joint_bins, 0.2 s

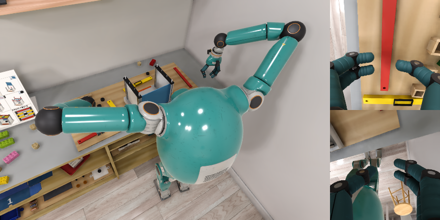R joints -20 140 36 129 127 -62 145, 298 -242 258, 1 1 -100, -6 -100 -1, 31, tips 0 -25 145, 12 23 147, -12 23 147. L joints 93 107 -123 123 -94 50 46, 268 457 51, 0 -1 -100, 96 27 0, 33, tips 0 26 130, 12 -25 131, -12 -25 130. Torso joints 488. Base. Camera -372 370 1001, 54 -28 -79, -37 -93 8

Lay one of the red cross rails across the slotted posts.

128 128 128 128 128 128 128 62 128 128 128 128 128 128 128 128 128 120 119 126 122 124 118 133 67 128 128 128 128 128 128 128 128 128 128 128 128 128
